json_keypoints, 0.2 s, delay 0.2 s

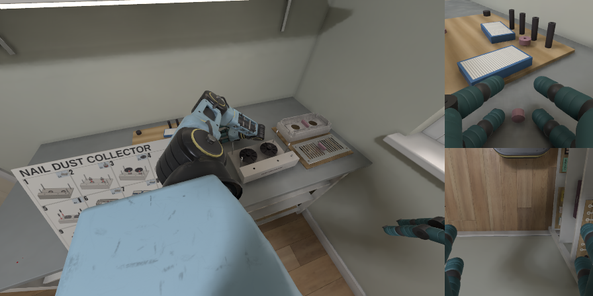R 411 -21 275, 0 0 -100, 0 100 0, 112, tips 19 -66 131, 19 66 131, -19 66 131, -19 -66 131. L 223 643 29, -77 56 -30, 59 81 0, 27, tips 19 21 131, 19 -21 131, -19 -22 131, -19 22 132. Base. Head 72 49. Camera 78 77 578, 20 63 -75, 95 -30 0
{"right": {"points": [411.4, -20.9, 395.0, 411.2, -86.9, 275.1, 411.2, 44.8, 274.9], "thumb": [18.6, -65.8, 131.2], "index": [18.6, 65.7, 131.2], "middle": [-18.6, 65.7, 131.2], "ring": [-18.6, -65.7, 131.2]}, "left": {"points": [315.8, 575.7, 65.3, 237.1, 662.0, 29.3, 209.7, 624.4, 29.1], "thumb": [18.5, 21.4, 131.2], "index": [18.6, -21.3, 131.1], "middle": [-18.6, -21.9, 130.9], "ring": [-18.6, 21.5, 131.6]}, "base": [0.0, 0.0, 0.000], "head": [1.262, 0.851]}

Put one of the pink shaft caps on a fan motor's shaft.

{"right": {"points": [411.1, -21.2, 395.1, 411.0, -87.1, 275.1, 411.0, 44.6, 275.1]}, "left": {"points": [315.3, 576.1, 64.5, 233.8, 658.4, 28.2, 212.3, 628.9, 28.0], "thumb": [18.5, 16.4, 131.2], "index": [18.6, -16.3, 131.1], "middle": [-18.6, -16.9, 130.9], "ring": [-18.6, 15.5, 130.6]}, "base": [0.1, 0.0, 0.000]}
